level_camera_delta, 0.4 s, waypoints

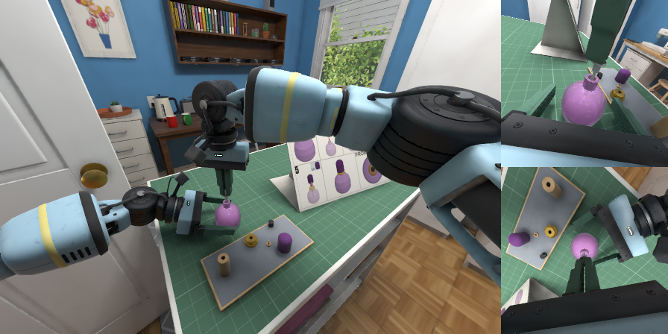R -61 257 333, 0 100 0, -99 0 16, 5. L -61 339 330, 94 31 17, 19 -1 -98, 100. Base. Camera 372, 0 50 87, 100 0 0

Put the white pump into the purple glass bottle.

R500519500500500500495 L500500500500500500500
